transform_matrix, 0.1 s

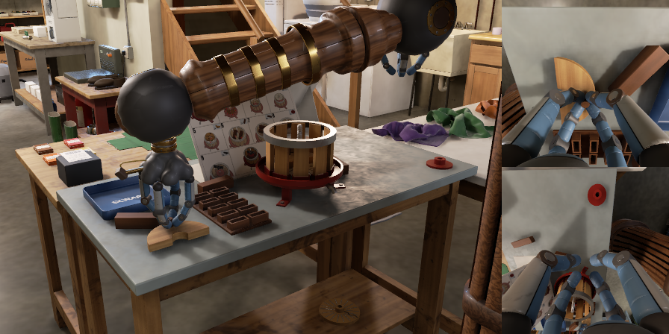R 496 -321 330, 1 0 -100, -64 77 -1, 31, tips 0 -25 179, 25 0 178, 0 25 179, -25 0 179. L 583 451 46, 0 0 -100, 76 65 0, 10, tips 0 14 179, 15 0 179, 0 -16 179, -16 -1 179. Camera -432 1005 605, 73 -58 -35, -63 -78 -1
right matrix: -0.771 -0.636 0.007 0.496 -0.636 0.771 -0.002 -0.321 -0.004 -0.007 -1.000 0.330; gripper: 0.031; thumb: 0.000 -0.025 0.179; index: 0.025 0.000 0.178; middle: 0.000 0.025 0.179; ring: -0.025 0.000 0.179
left matrix: -0.650 0.760 -0.002 0.583 0.760 0.650 0.004 0.451 0.004 0.001 -1.000 0.046; gripper: 0.010; thumb: 0.000 0.014 0.179; index: 0.015 0.000 0.179; middle: 0.000 -0.016 0.179; ring: -0.016 -0.001 0.179

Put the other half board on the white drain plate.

right matrix: -0.771 -0.636 0.008 0.496 -0.636 0.771 -0.002 -0.321 -0.005 -0.007 -1.000 0.330; gripper: 0.030; thumb: 0.000 -0.026 0.180
left matrix: -0.692 0.722 -0.008 0.583 0.722 0.692 0.003 0.445 0.008 -0.004 -1.000 0.080; gripper: 0.000; thumb: 0.000 0.006 0.174; index: 0.003 0.000 0.172; middle: 0.000 -0.003 0.172; ring: -0.004 0.000 0.172
